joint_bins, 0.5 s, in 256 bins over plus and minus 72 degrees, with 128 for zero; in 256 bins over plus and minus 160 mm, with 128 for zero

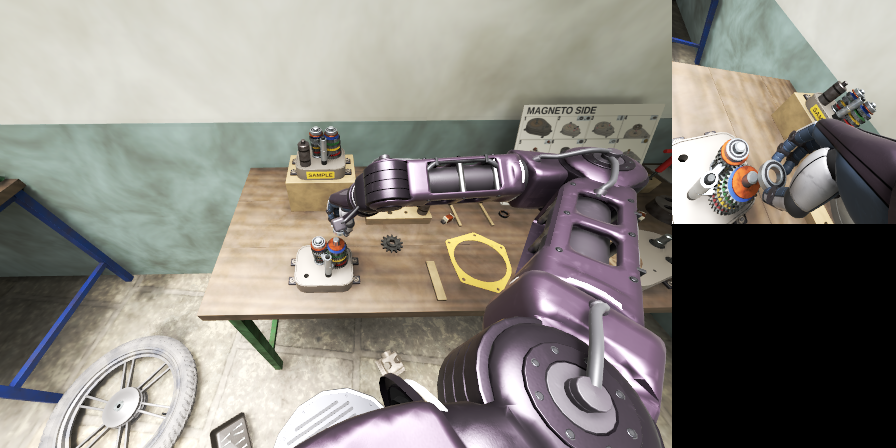R joints 91 74 -94 139 54 -72 68, 415 -214 164, 0 0 -100, 100 4 0, 23, tips 13 20 104, 22 56 105, 5 53 105, -9 36 47, -18 35 42. Torso joints 663. Base. Head -29 49. Camera 120 -40 561, 58 -31 -75, -48 -88 0

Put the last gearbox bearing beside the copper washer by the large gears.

124 126 126 129 120 129 132 24 128 120 133 128 131 130 128 132 130 128 128 128 128 128 128 128 128 128 128 128 128
